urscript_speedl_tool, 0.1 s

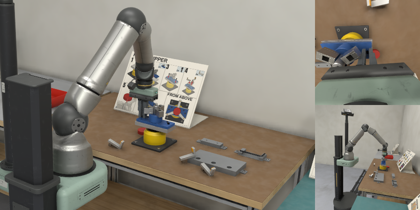R -31 728 1994, -1 100 0, -88 -1 48, 9. Base. Camera 1691, 1 32 95, 100 -4 0

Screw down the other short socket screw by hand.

speedl(in_tool([-0.005, -0.001, 0.000, 0.01, 0.01, -1.03]), a=5)
rq_move(255)
set_base([0.000, 0.000, 0.00])
